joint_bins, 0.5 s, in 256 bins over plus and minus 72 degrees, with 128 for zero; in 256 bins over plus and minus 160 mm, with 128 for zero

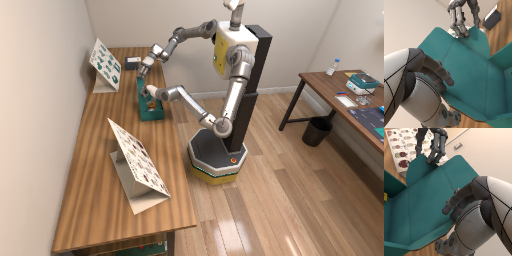R joints 35 62 -55 122 30 -23 14, 620 -140 200, 49 25 -83, 34 83 45, 45, tips 14 20 134, 25 81 135, 6 81 135, -11 44 70. L joints 24 45 -33 124 47 -42 -13, 621 121 200, 49 -26 -83, -32 83 -45, 44, tips 14 -21 134, 26 -82 136, 7 -81 135, -11 -43 72. Torso joints 744. Base. Camera 654 1252 1022, -21 -69 -69, -97 24 6

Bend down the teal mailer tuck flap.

140 121 135 141 131 96 150 110 128 128 128 128 129 128 128 129 128 128 128 130 124 131 128 136 134 125 127 112 128 129 128 128 128 128 128 127 128 128 128 128 129 128 128 128
